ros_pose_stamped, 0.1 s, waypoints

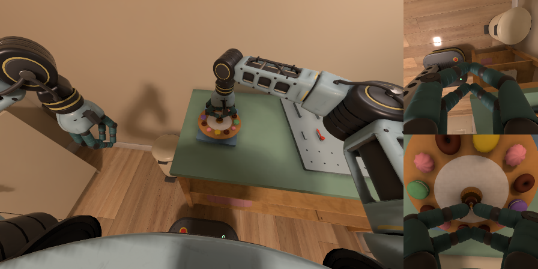R 542 -22 52, 12 1 -99, -11 99 0, 4, tips 19 -9 109, 19 11 109, -19 5 108, -19 -5 107. L 323 317 126, 0 -1 -100, 98 -17 1, 0, tips 18 5 130, 19 -8 130, -19 -8 130, -19 6 130. Base. Camera 127 9 455, 60 6 -80, 11 -99 0
right_pose: {position: {x: 0.5422, y: -0.0223, z: 0.0516}, orientation: {x: -0.057, y: 0.996, z: 0.003, w: 0.062}}
right_gripper: {position: 0.0041}
right_thumb: {thumb_x: 0.0186, thumb_y: -0.0095, thumb_z: 0.1085}
right_index: {index_x: 0.0186, index_y: 0.0108, index_z: 0.1087}
right_middle: {middle_x: -0.0186, middle_y: 0.0052, middle_z: 0.1075}
right_ring: {ring_x: -0.0186, ring_y: -0.0051, ring_z: 0.1074}
left_pose: {position: {x: 0.3232, y: 0.3166, z: 0.1263}, orientation: {x: 0.766, y: 0.643, z: -0.002, w: 0.005}}
left_gripper: {position: 0.0000}
left_thumb: {thumb_x: 0.0185, thumb_y: 0.0050, thumb_z: 0.1301}
left_index: {index_x: 0.0186, index_y: -0.0082, index_z: 0.1301}
left_middle: {middle_x: -0.0186, middle_y: -0.0076, middle_z: 0.1304}
left_ring: {ring_x: -0.0186, ring_y: 0.0055, ring_z: 0.1302}
base: {forward: 0.0000, left: 0.0000, turn_left: 0.000}

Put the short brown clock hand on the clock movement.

right_pose: {position: {x: 0.5422, y: -0.0223, z: 0.0516}, orientation: {x: -0.077, y: 0.995, z: 0.004, w: 0.061}}
right_gripper: {position: 0.0000}
right_thumb: {thumb_x: 0.0186, thumb_y: 0.0016, thumb_z: 0.0995}
right_index: {index_x: 0.0186, index_y: -0.0052, index_z: 0.0947}
right_middle: {middle_x: -0.0186, middle_y: -0.0078, middle_z: 0.0955}
right_ring: {ring_x: -0.0186, ring_y: 0.0079, ring_z: 0.0954}
left_pose: {position: {x: 0.3235, y: 0.3160, z: 0.1266}, orientation: {x: 0.766, y: 0.643, z: -0.002, w: 0.005}}
left_thumb: {thumb_x: 0.0185, thumb_y: 0.0038, thumb_z: 0.1291}
left_index: {index_x: 0.0186, index_y: -0.0044, index_z: 0.1294}
left_middle: {middle_x: -0.0186, middle_y: -0.0037, middle_z: 0.1287}
left_ring: {ring_x: -0.0186, ring_y: 0.0016, ring_z: 0.1289}
base: {forward: 0.0004, left: 0.0004, turn_left: -0.001}
